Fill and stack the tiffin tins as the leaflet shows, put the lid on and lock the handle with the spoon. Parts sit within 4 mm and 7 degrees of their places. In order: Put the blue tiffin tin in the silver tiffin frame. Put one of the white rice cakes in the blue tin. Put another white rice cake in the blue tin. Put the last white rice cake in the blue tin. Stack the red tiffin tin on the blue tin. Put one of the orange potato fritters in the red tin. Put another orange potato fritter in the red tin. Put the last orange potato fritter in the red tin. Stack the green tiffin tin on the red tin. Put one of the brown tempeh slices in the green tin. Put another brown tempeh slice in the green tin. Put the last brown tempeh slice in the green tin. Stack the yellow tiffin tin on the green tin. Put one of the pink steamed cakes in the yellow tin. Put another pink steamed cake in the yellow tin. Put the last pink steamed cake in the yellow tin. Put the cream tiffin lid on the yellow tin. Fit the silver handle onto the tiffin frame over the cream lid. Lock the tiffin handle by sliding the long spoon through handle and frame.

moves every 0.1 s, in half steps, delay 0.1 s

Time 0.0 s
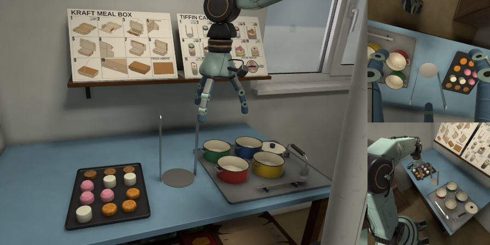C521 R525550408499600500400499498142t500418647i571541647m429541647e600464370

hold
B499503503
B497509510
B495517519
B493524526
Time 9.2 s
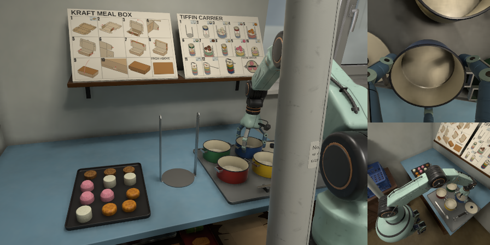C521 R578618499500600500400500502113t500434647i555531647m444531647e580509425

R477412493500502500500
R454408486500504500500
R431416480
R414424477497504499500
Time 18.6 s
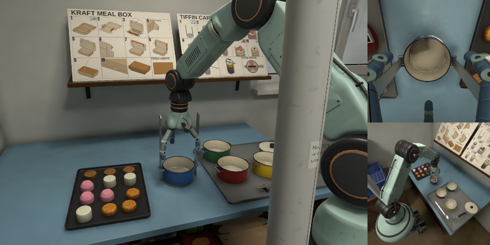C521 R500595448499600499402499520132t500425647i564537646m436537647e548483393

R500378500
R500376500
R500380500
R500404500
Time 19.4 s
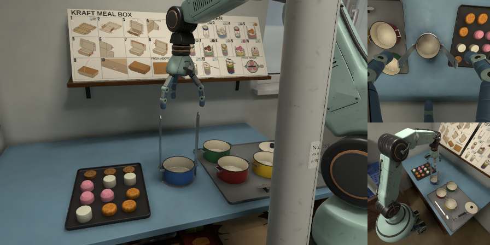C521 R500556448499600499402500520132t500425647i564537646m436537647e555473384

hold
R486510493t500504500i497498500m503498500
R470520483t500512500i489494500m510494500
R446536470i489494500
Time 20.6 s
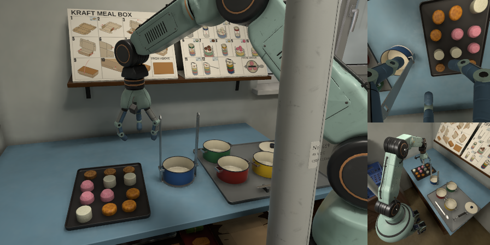C521 R464584430503600506412500548077t500447647i537522647m462522647e528490384

R424590518513540500500t500511500i497498500m504498500
R426590522514540502500t500501500i498499500
R433580518512536503500t500503500i493496499m508495499
R450564515510528502500t500505500i499499500m501499500
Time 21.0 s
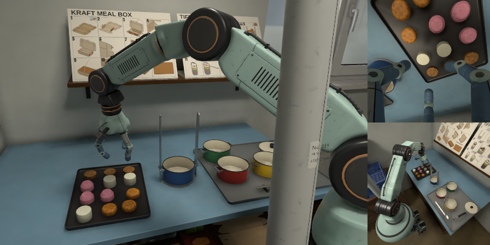C521 R447603433506599513430495571066t500456647i534520647m466520647e513511387

R468542511507518501500t500505500
R486518507504508503500t500505500
R495506504i501501500
hold
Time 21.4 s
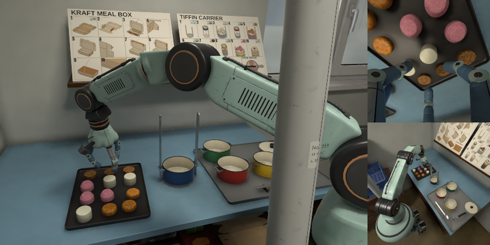C521 R441610435507598516439492579060t500461647i533519646m468519647e509519387

hold
R502512499
R502526499
R502534499
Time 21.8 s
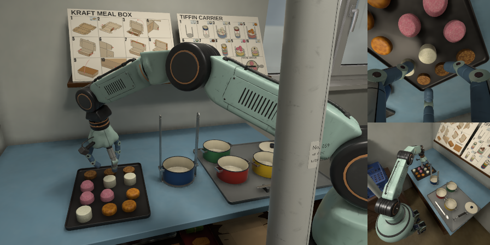C521 R441612435506598516439491578060t500462647i533519646m467519647e509520387

R502536499
R502536499
R500536500
R500530500
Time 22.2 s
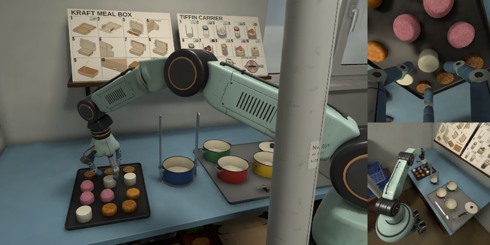C521 R442620435507598516439491579060t500462647i533519646m467519647e508524388

R500522500
R500512500
hold
hold
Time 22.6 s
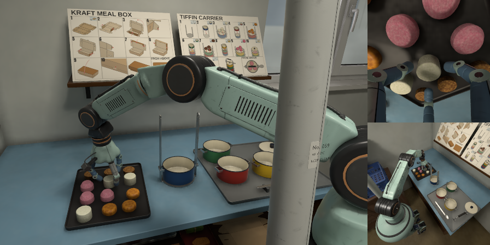C521 R442624435506598516439491578060t500462647i533519646m467519647e507526388

Rt500507500i496498500m494504500
Ri497498501m493504501
Rt500507500i497498501m493504501
Rt500505500i497498501m493504501
Ri496498500m493504500
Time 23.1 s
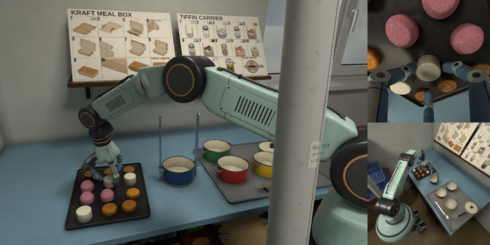C521 R442624435506598516439491578058t500469647i530517647m461523648e508526388

Ri495497500m493504500
Ri495497500m493504500
Rt500502499i495497499m493504499
Rt500503499m493504499
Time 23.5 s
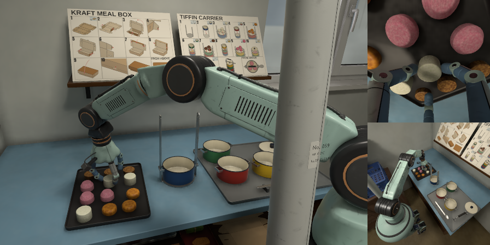C521 R442624435506598516439491578061t500471647i527516648m453527648e508526388

Rt500504498m493504499
Rt500505498m494504499
hold
R500498500
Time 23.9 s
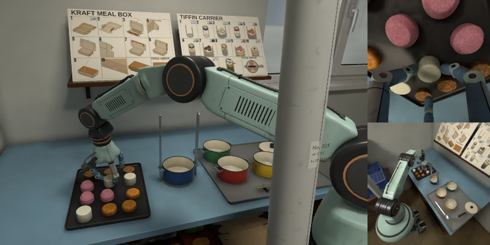C521 R442624435506598516439491578065t500472646i526516648m446532647e508526388

R499488498
R499474498
R502450495
R507428492
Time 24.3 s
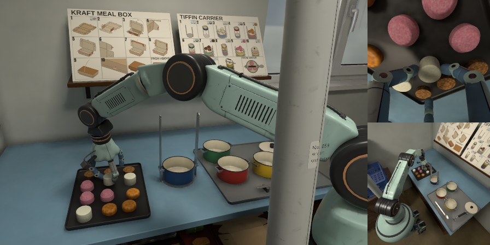C521 R442620434506598516439491578065t500473646i526516647m444533646e509522387

R520412491
R534404488
R547392487
R555388485499504498500
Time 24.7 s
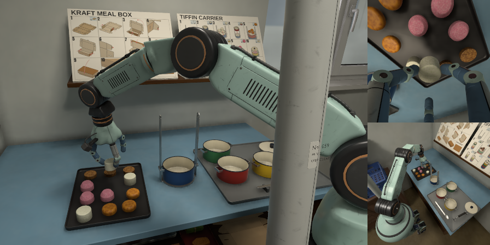C521 R447600432506598516439491578065t500473646i525516647m444533646e516503384

R558392486497514499500
R556390487498528501500
R556390487496544502500
R556392487495556503500
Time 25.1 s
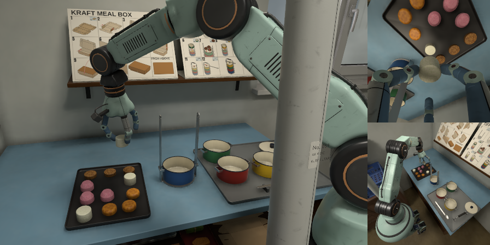C521 R459576429507599515451490586065t500474646i525516647m444533646e529487380

R560400492496564500500
R566414500496566500500
R582440519496566500500
R596468534496566497500
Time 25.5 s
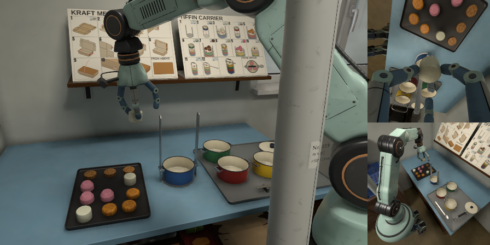C521 R473556428510599508495493600065t500474646i525516647m444533646e540477378

R604490546497566495500
R608500551497564495500
R607504553499562494500
R600502548500558496500
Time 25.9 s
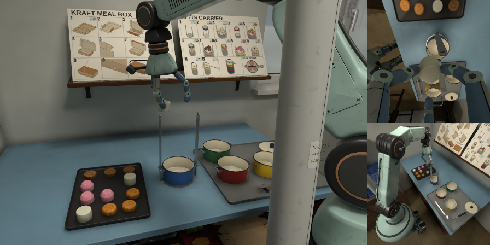C521 R496554438514599499542495590065t500474646i525516647m444533646e550474382

R574502536500544496500
R546502523500528496500
R523502511500514496500
hold
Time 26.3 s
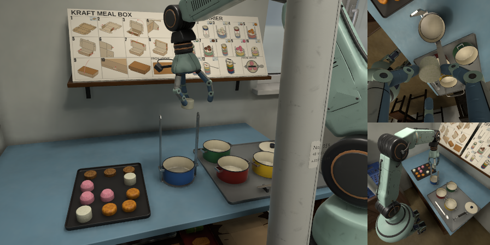C521 R510555445516599494567494574065t500474645i525516647m444533646e554474384

hold
hold
R498524501
R498552501
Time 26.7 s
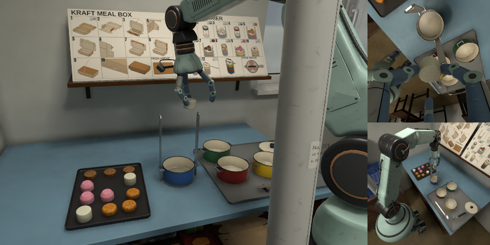C521 R511555446517598495567493574065t500474645i525516647m444533646e554474385

R498574501
R498584501
R498590501
R498592501
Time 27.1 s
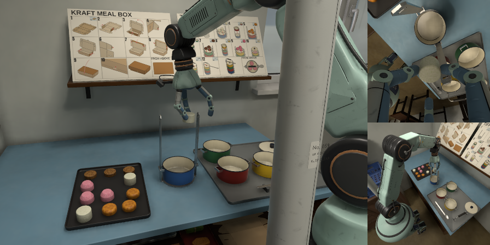C521 R510572446517598494567493574065t500474645i525516647m444533646e550478389

R498594501
R496592502
R496592502
R498592501
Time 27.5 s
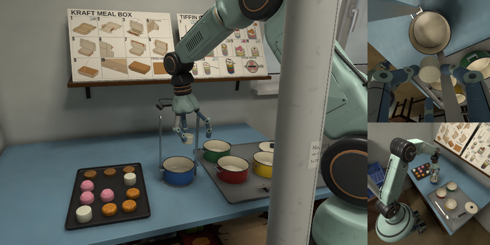C521 R510593446517598494567493574065t500474645i525516647m444533646e545485395

R498588501
R498584501
R500572500
R504556498
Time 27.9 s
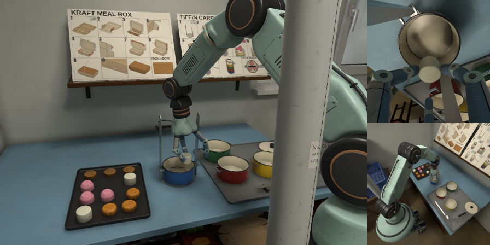C521 R509612446517598494567493574065t500474645i525516647m444533646e541494401

R504544498
R504538498
R502528499
R502518499
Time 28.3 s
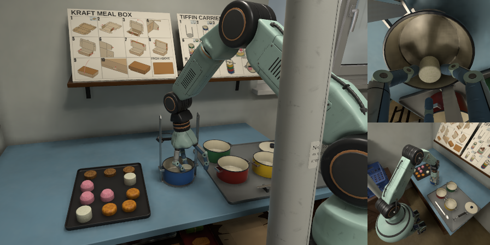C521 R510621446517598494567493574065t500474645i525516647m444533646e539498403

hold
hold
hold
Rt500494500i504503500m499500500
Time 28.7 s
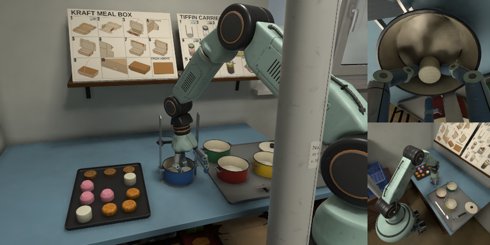C521 R510623446517598494567493574065t500474645i525516647m444533646e539499404

hold
Rt500495499
Rt500496500i503501500
Rt500498500i502500499
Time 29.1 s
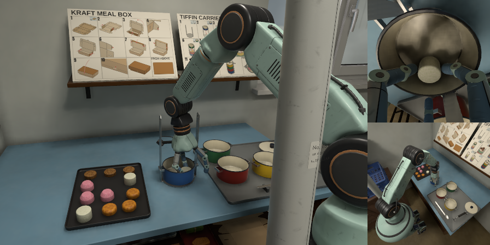C521 R510623446517598494567493574072t500468645i528518647m444533646e539499404

Rt500500501i502499499
Ri502498499
Ri501499500
Ri500499501
Ri499501501
hold
Rt500499500
R500498500i499499499m506497500
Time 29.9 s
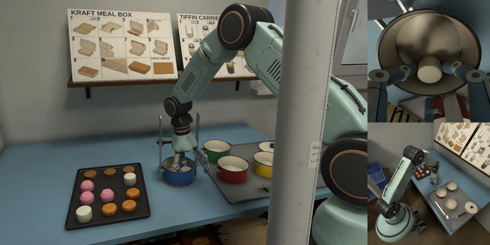C521 R510623446517598494567493574072t500467646i529517647m444533646e539499404

R500482500m511494500
R500460500t500500501i499499500m511494500
R500428500m511494500
R500400500m511494500
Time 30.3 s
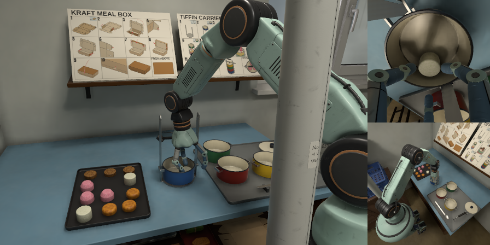C521 R510614446517598495567493574063t500467647i529516647m455527646e541494401

R500384500m510494500
R500376500m510494500
R502378499m510494500
R501378502t500503499i497498499m502499500
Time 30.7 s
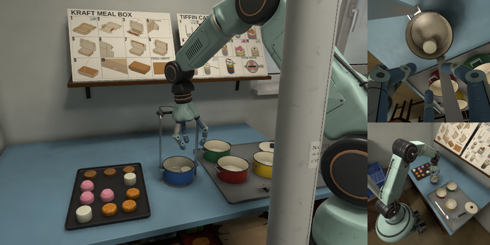C521 R510588446516599495567493574054t500467647i528516647m466520647e548482392

R500378500t500507498i492496497m504497499
R496382497t500501500i499499500m501499500
R481402487498498501500t500498500i502502500m504497500
R459424475499494503500t500496501
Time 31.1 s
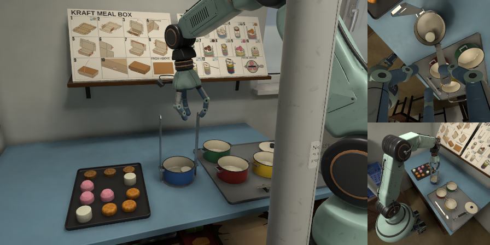C521 R509563445516599495566493574048t500470646i525515646m469518646e553475385

R433456461501488506500
R412482444502484508500
R401496436502482508500
R398504433502482510500
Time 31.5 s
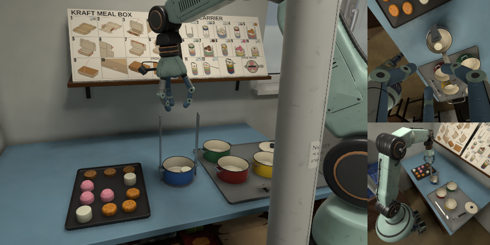C521 R491556434511599498558495581049t500468647i528517646m472516646e548474380

R402522438502482510500
R408542442502482510500
R415562447503482512500
R423578450505482511500
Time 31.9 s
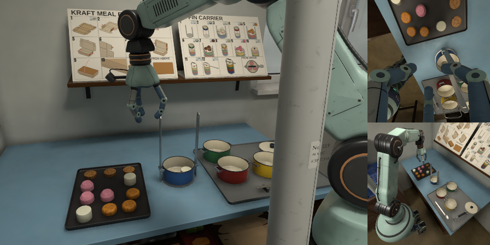C521 R471565420504600501547497588049t500468647i528517646m472516646e540477377

R425586449505482511500
R423586450505482511500
R425586454505482511500
R427588453505482511500
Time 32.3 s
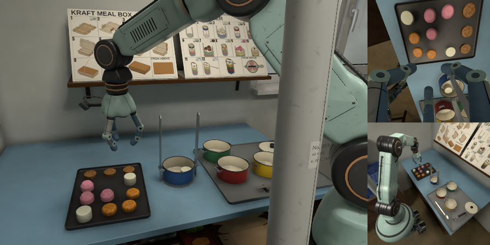C521 R455583409497600505535496594049t500468647i528517646m472516646e529484375

R426588451507482510500
R424586452507482510500
R428582455506482508500
R434578458506484508500
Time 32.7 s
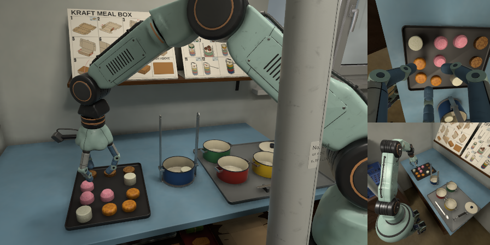C521 R438601398491599509522494597049t500468647i528517646m472516646e516495372

R450560468506488508500
R468540480503492505500
R487518491502496504500
hold
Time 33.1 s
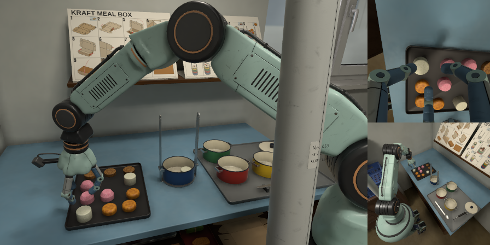C521 R431610393487599511516492598049t500468647i528517646m472516646e510502370

R500500500
hold
R501504502t500494500i505502500m495503500
R501514502
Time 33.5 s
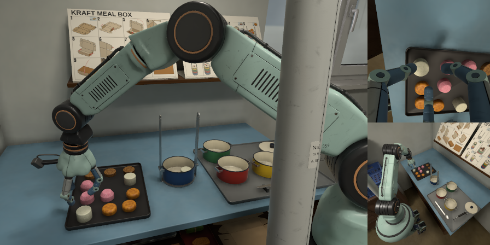C521 R431610393486598511516491598051t500467647i529517646m471516646e510502370

R502524499
R502532499
R502538499
R502538499
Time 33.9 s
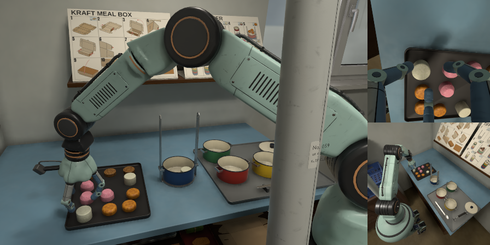C521 R431617393486598511516492598060t500462647i533519646m467519646e508505370

R502534499
R502530499
R500524500
hold
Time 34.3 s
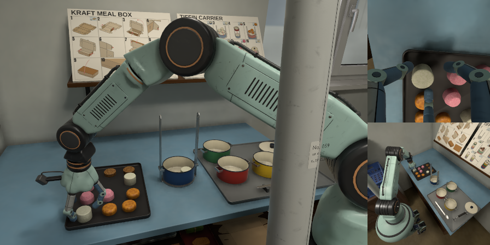C521 R431624393486598511516492598060t500462647i533519646m467519646e506509371

R500502500
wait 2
Rt500507500i507504501m503498501
hold
Rt500507500i507504501m503498501
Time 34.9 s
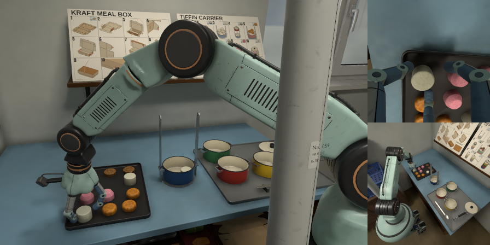C521 R431624393486598511516491598060t500465647i535520647m468518647e506509371

Rt500505500i507504500m504498500
Ri507504500m505498500
Ri507504500m505497500
Rt500502500i507504500m505497500
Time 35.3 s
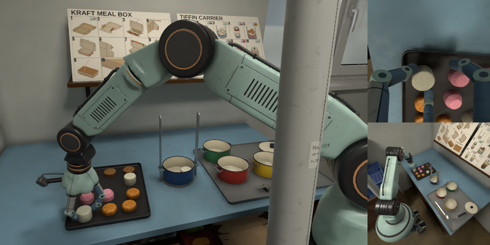C521 R431624393486598511516491598059t500470647i544525647m472517647e506509371

Rt500503499i507504499m505496499
Rt500504499i507504499
Rt500505499i507504499
Rt500506499
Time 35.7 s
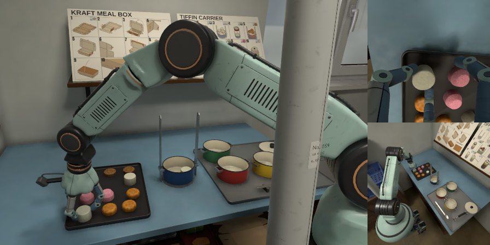C521 R431624393486598511516491598064t500471647i551529646m474516648e506509371

hold
hold
R500488500
R502474499
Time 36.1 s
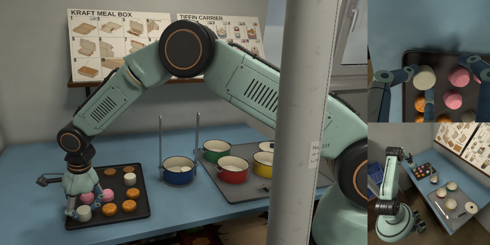C521 R431624393486598511516491598065t500473647i555532646m474517648e507508371

R509452500500496500500
R517436503499492498500
R532424511498482496500
R550422523498472496500
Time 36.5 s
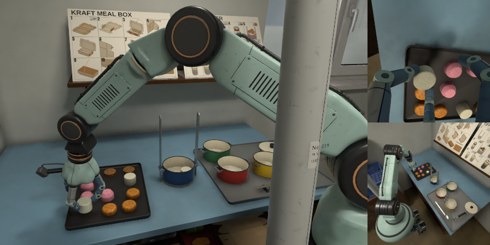C521 R434612393486599510511492599064t500474647i555532646m474517648e513499371

R566422533498462496500
R577422537497454495500
R583420540497450495500
R581422541498452496500
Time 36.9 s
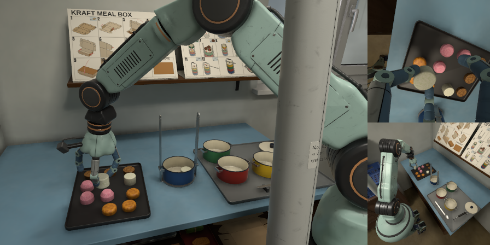C521 R448595401486599505481492598064t500474647i555532646m474516648e527484374

R582418543498450496500
R581420539496450497500
R581420541496450497500
R581422541497452499500
